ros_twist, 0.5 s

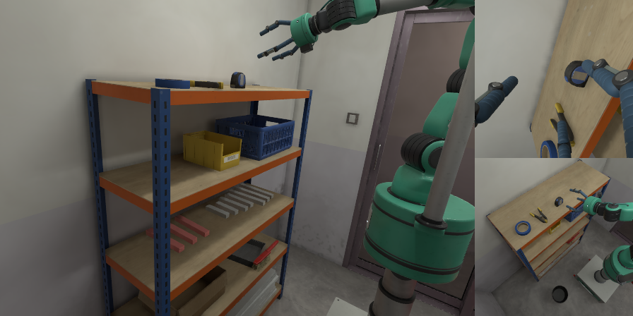R 631 251 856, 93 -2 -37, -21 -86 -46, 109. Camera 35 1234 751, 55 -78 -29, -80 -59 7

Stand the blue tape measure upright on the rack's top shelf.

twist: {linear: {x: -0.003, y: 0.000, z: 0.002}, angular: {x: 0.00, y: 0.00, z: 0.00}}
gripper: {position: 0.109}
